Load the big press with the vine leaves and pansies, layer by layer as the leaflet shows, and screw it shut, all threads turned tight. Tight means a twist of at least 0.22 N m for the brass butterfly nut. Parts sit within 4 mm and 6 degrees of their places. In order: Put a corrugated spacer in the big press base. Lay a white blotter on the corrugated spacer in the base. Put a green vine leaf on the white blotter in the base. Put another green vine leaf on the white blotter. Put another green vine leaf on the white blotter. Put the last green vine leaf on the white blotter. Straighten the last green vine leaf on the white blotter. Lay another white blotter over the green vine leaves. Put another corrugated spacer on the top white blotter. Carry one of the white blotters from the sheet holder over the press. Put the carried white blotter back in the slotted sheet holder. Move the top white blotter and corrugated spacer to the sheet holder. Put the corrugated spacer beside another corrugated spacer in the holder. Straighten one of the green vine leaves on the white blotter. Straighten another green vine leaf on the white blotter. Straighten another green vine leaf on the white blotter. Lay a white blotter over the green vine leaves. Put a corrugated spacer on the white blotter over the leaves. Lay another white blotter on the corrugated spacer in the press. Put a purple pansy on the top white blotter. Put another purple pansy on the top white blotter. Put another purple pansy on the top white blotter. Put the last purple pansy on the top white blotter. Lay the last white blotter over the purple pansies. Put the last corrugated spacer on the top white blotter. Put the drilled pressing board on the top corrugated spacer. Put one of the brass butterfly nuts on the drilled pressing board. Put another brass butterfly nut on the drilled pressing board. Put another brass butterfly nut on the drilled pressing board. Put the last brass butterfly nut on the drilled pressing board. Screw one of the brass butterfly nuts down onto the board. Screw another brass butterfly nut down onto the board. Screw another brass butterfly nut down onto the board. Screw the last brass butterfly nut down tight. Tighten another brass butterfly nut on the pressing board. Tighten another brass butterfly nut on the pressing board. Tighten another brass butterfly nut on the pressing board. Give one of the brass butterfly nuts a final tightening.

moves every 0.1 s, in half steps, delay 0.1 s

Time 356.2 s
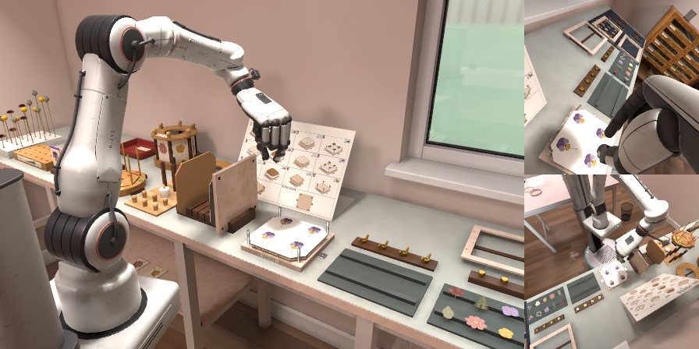C523 R501601526500600500582501443002t522548676i523580677m509562605r486557593l470556584e426516449

Rt501513496i502488496m500500495r500500496l501501496 B515556500
Rt499492503i498512504m500500503r500500503l500500503 B514551500
Rm500500503r500500503l500500502 B511543500
Ri498511503 B509532500
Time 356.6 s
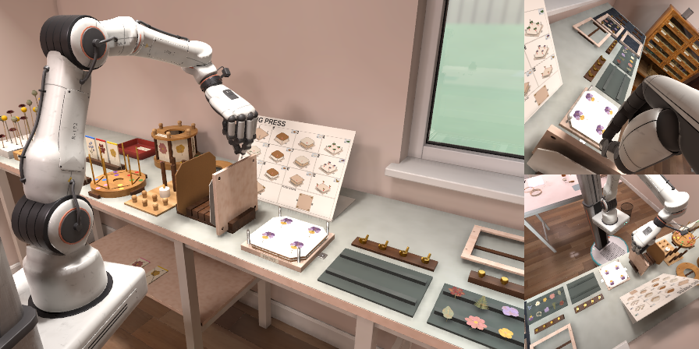C523 R478601540500600500582500443000t522556674i524574676m509562600r486557589l470557580e404516462

Rm500500503r500501502l500499502 B506521500
R504498496 B503510500
hold
Rl501500501
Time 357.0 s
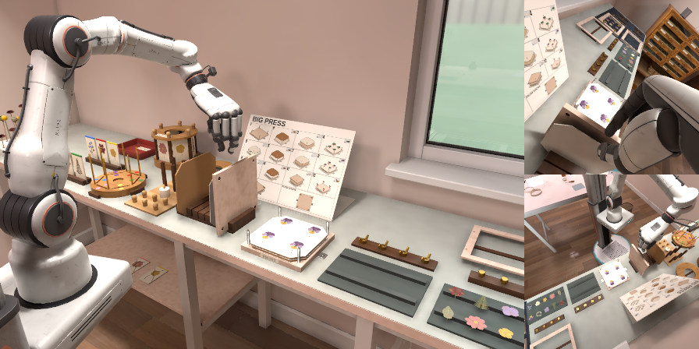C523 R469600545500600500582500443003t522549677i523584679m509562605r486557593l469556584e395516468

hold
hold
hold
hold
R499516496
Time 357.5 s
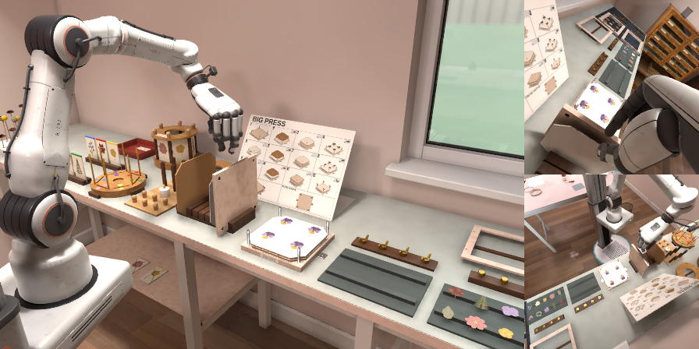C523 R470600545500600500582500443003t522548677i522585679m509562605r486557594l470556585e396516468

R499532496
R500542494
R500540494
R499538496
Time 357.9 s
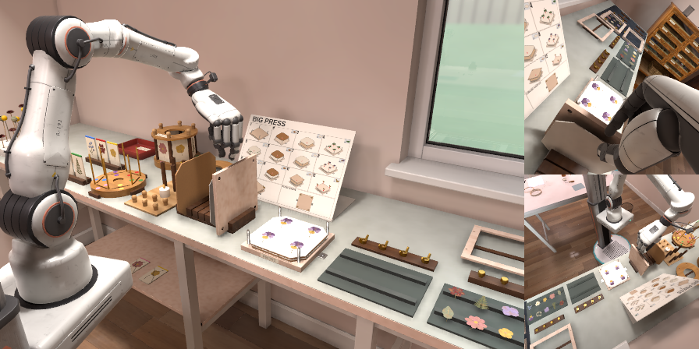C523 R470606545499600500582500443003t522548677i522585679m509562605r486557594l470556585e396517468

R497536497
R496532501
R493526504
R494514500
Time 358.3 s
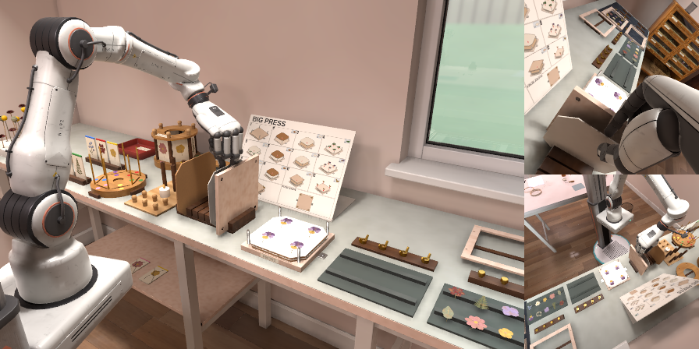C523 R470614545500600500582500443003t522548677i523584678m509562605r486557594l470556585e397518470

R499504499
Ri499502500
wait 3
R500498497t499505500i500497500
hold
